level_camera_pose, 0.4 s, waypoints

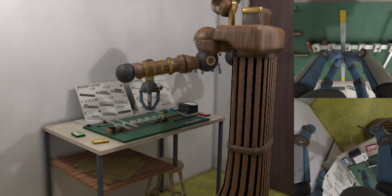R 516 255 2757, 0 100 0, -54 0 -84, 195, tips 0 -110 179, 109 0 179, 0 109 179, -109 0 179. L 17 437 2126, 0 100 1, -5 1 -100, 10, tips 0 14 178, 15 -2 178, 2 -15 178, -15 3 178. Base. Camera 573, 0 17 98, 100 0 0
R629564939500600500446500416195t500500500i500500500m500500500r500500500 L504609782500600501495501400010t500500500i500500500m500500500r500500500 B500500500

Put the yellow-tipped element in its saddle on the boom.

L487612764500600500495500400000t500497498i494502497m498506497r507498496
